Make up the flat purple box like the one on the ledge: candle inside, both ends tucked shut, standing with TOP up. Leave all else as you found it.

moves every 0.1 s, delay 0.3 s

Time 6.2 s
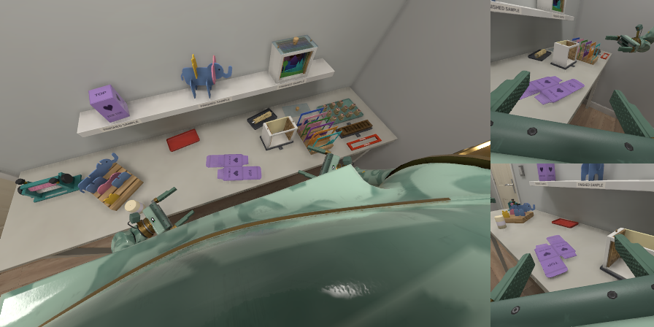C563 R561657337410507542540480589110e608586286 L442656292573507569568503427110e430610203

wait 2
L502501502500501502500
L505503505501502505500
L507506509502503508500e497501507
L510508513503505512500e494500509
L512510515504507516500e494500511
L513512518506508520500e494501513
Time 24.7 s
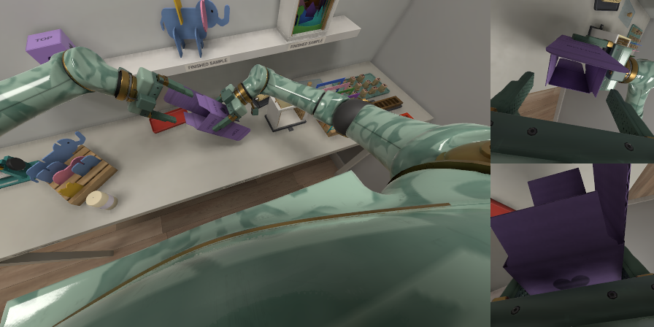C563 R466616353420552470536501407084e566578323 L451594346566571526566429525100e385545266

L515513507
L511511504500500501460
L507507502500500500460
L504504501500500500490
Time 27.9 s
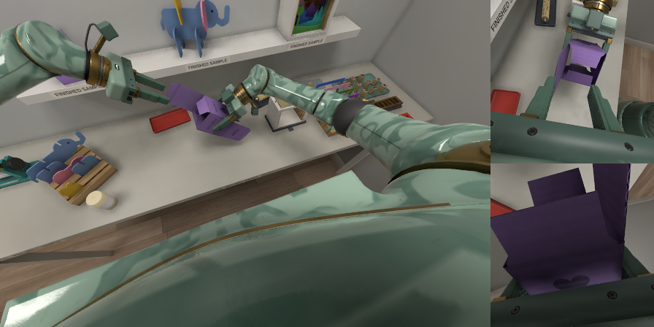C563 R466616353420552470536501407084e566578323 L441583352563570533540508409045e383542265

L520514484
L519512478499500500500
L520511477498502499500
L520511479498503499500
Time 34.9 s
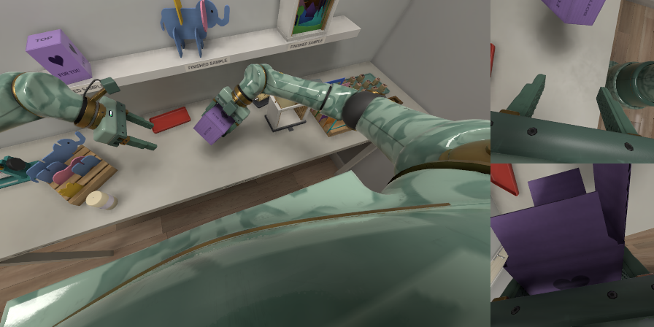C563 R470617346432569474573560468084e571572326 L426602322546587519535502406078e371537245

R501502498527468500500 L454516473496500512500
R498502506526467499500 L454516473495500511500
R496502510525466499500 L454517474495500511500
R497502511524465499500 L454519475495500512500
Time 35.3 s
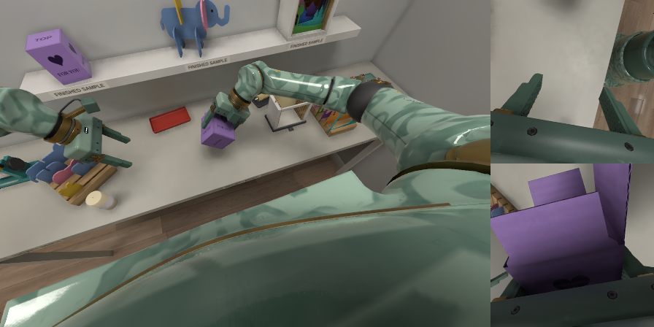C563 R471618342442579478572562531084e570567329 L407608310531594513535501406078e367535236

R498501511523464498500 L455521475496500512500e497499486
R498501511522464498500 L456522475496500511500e498499489
R497501511520463497500 L458525475496499511500
R497501511519462497500 L461528478496499510500
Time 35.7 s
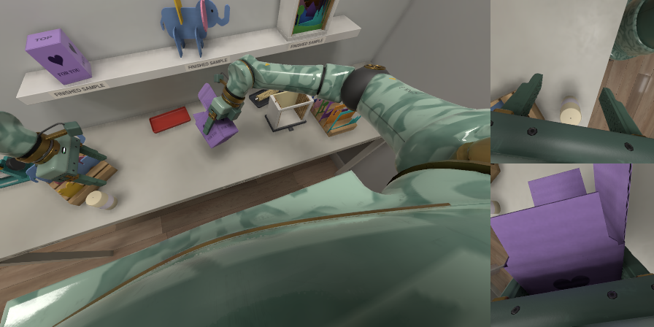C563 R470619346454587482542540582084e562560332 L387616299515599506535500406078e366535228

R498501511518462497500 L472529484497500506500
R498500510516464497500 L483527490499500503500
R499499506510477498500 L493516495
R500499502504492499500 L498505498
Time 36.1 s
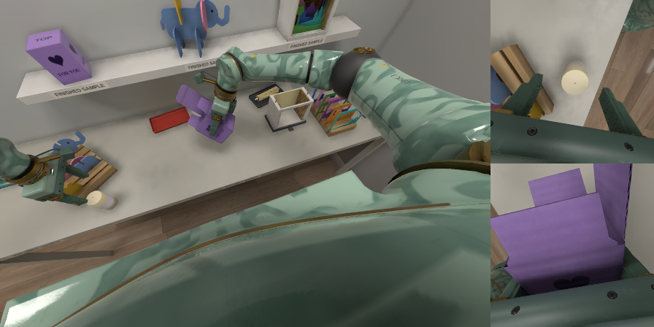C563 R469620351466593486490511599084e554554335 L369627289501600500536500407078e365537225

hold
hold
hold
hold
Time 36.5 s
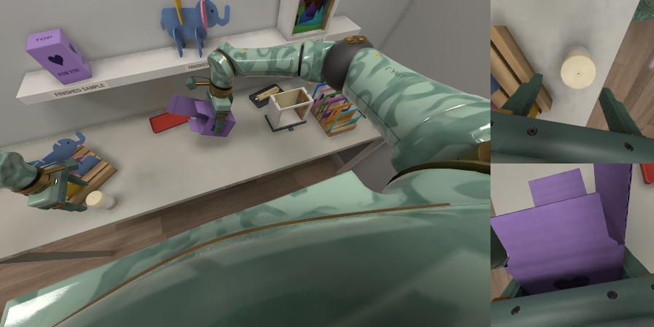C563 R468620354472595489463500593084e551552335 L366633287500600500536500407078e366539226

L506506498
L511514498500500500493
L508518498
L503518499500500500493
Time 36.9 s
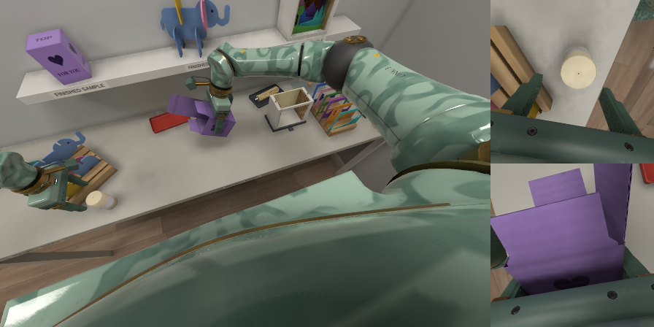C563 R468620354471595489463500593084e551552335 L367634287500600500536500407078e366540226

L501516499
L500512500500500500478
L500507500
L500506499
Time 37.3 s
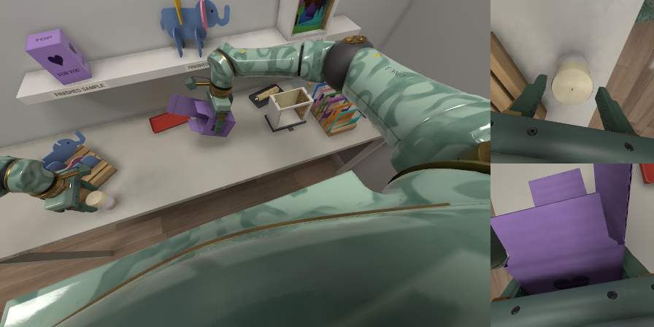C563 R468620354471595489463500593084e551552335 L369642286500600500536500407067e366543229

hold
L500507499500500500492
L500506499
hold
